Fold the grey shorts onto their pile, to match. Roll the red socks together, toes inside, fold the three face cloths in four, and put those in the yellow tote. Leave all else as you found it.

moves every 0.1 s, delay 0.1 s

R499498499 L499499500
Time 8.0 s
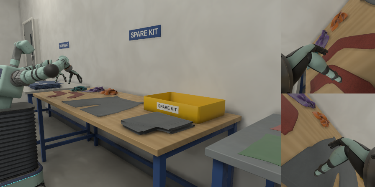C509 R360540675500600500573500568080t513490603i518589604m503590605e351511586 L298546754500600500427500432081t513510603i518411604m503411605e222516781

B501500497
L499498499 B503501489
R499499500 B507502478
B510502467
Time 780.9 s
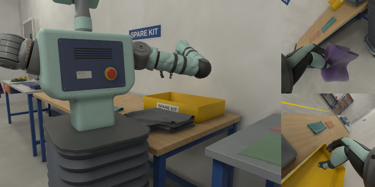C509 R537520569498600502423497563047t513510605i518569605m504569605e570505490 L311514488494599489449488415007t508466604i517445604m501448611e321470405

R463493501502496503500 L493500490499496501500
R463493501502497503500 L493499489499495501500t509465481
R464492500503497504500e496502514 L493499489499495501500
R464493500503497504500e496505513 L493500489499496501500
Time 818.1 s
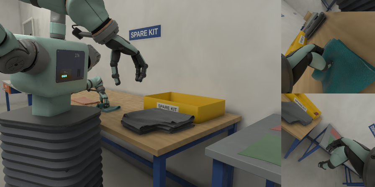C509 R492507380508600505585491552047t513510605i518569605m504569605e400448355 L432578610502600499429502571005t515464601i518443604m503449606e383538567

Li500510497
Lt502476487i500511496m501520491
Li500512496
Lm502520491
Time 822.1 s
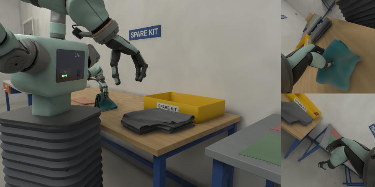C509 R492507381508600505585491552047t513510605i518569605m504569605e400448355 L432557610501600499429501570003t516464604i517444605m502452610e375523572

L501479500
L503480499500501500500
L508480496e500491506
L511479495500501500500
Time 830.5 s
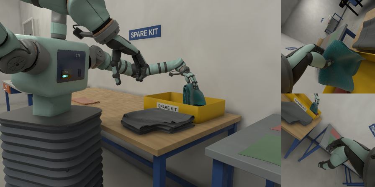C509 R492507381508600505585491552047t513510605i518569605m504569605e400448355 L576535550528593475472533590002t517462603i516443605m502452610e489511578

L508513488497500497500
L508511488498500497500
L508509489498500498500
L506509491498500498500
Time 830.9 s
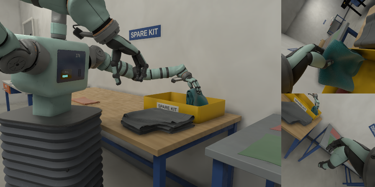C509 R492507381508600505585491552047t513510605i518569605m504569605e400448355 L581543544533589469474540588001t517462603i516443605m502452610e491516572

L503510495
L500512498499500499500
L498513500499500499500
L497513501499500498500
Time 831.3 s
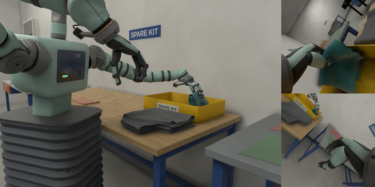C509 R492507381508600505585491552047t513510605i518569605m504569605e400448355 L583548542534588467475542587001t517462603i516443605m502452610e493518568

L496513503
L495513503499500499500
L494512504
L493511506
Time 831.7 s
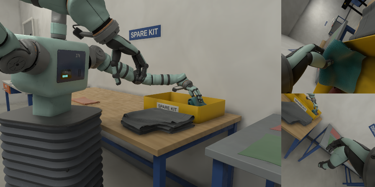C509 R492507381508600505585491552047t513510605i518569605m504569605e400448355 L582555543536587466476544587001t517462603i516443605m502452610e493521567

L492510507
L492509507
L491509507499500500500
L491508508
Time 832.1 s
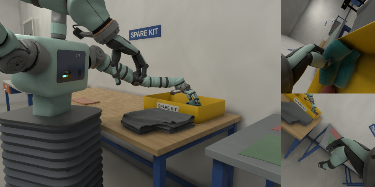C509 R492507381508600505585491552047t513510605i518569605m504569605e400448355 L580560546536587466476544587001t517462603i516443605m502452610e491523568

L491508509
L490507510
L490507510
L490507510
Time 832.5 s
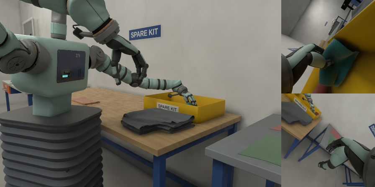C509 R492507381508600505585491552047t513510605i518569605m504569605e400448355 L576565550536587465476545586001t517462603i516443605m502452610e488525569

L490506509
L490506509
L490506509
L490506510
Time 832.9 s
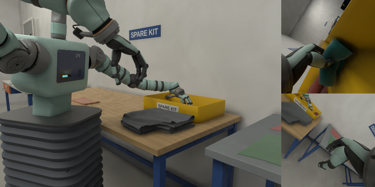C509 R492507381508600505585491552047t513510605i518569605m504569605e400448355 L572568554536587465476545586001t517462603i516443605m502452610e485527571

L490505510
L489504510
L489504510
L489503510
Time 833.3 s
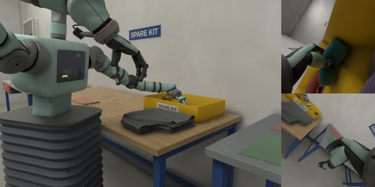C509 R492507381508600505585491552047t513510605i518569605m504569605e400448355 L568571558536587465476545586001t517462603i516443605m502452610e482528574

L489502510
L489502510
L491501509
L493500507
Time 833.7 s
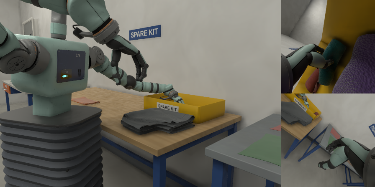C509 R492507381508600505585491552047t513510605i518569605m504569605e400448355 L564573563536586465477545586001t517462603i516443605m502452610e479530576

hold
hold
hold
hold
Lt500477487i501515495m502519489
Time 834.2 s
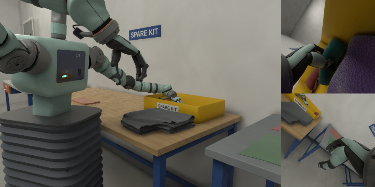C509 R492507381508600505585491552047t513510605i518569605m504569605e400448355 L562574565536587465477545586001t517462603i517443605m502452610e478530577

Lt498494496i501507498m501506494
L499498500501500500500t496515501i501498500m501491496
Lt495522502i500495501m500486498e500497503
Lt494523502i500494501m501485497
L498498500500500501500t496517500m501490497
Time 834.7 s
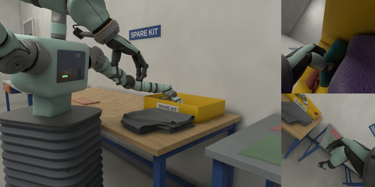C509 R492507381508600505585491552047t513510605i518569605m504569605e400448355 L562574565536587466476544587023t514477604i518440605m503442607e478529578

Lt499506500i500499500m500497498
L499498499501500500500t500499500m500501500
hold
L499497500
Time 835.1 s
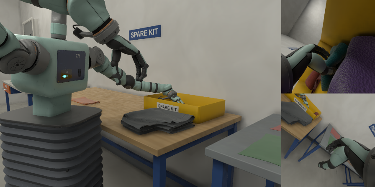C509 R492507381508600505585491552047t513510605i518569605m504569605e400448355 L562574565535587466476543587036t512486605i518437606m503436605e477529578

hold
L498498500501500501500
hold
L499498500
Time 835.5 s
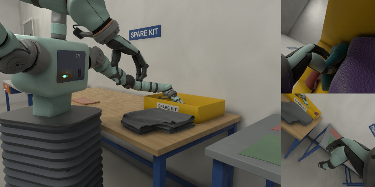C509 R492507381508600505585491552047t513510605i518569605m504569605e400448355 L562573565534588467476542587034t513484605i518437606m503437605e477529578

hold
L499497499
L499497499501500500500
hold
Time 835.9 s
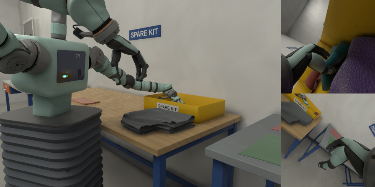C509 R492507381508600505585491552047t513510605i518569605m504569605e400448355 L562573565534588467476542587034t513484605i518437606m503437605e477528579

hold
L498498500500500501500
hold
hold
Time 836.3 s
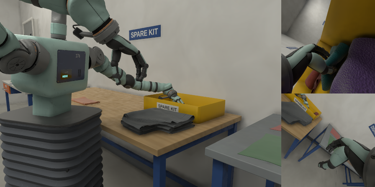C509 R492507381508600505585491552047t513510605i518569605m504569605e400448355 L562573565533589468475541588034t513484605i518437606m503437605e477528579

L499498499501499500500
hold
L499498500500500500500
L499497500
